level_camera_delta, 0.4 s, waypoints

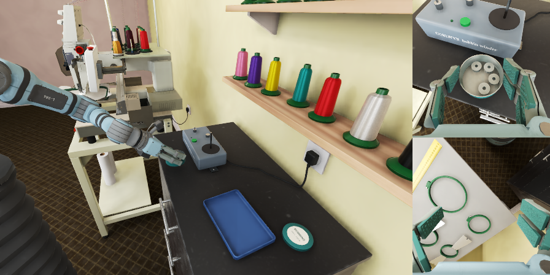R -215 354 -113, 0 100 0, 40 0 92, 120. L -117 465 645, 60 67 44, 62 -4 -79, 74. Camera 530, 1 52 86, 100 -1 0

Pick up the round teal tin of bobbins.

R500500500 L505488489493494498491
